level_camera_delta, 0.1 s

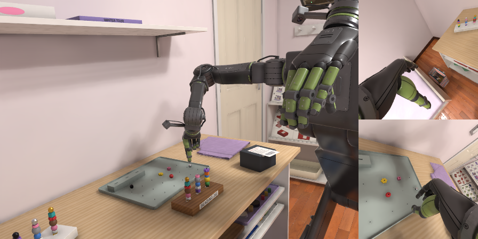R 11 418 1115, 0 100 -1, -9 1 100, 11, tips 15 28 125, 15 65 126, 7 44 74, -10 40 66, -22 39 60. L 213 108 458, 0 100 0, 85 0 53, 96, tips 15 12 123, 21 -106 124, 4 -106 125, -13 -107 122, -28 -104 102. Base. Camera 511, -2 22 97, 100 7 0

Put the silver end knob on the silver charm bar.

R503515553500522500501t500500500i500500500m500500499r500500500l500500500 L500500501500500500500 B500500500
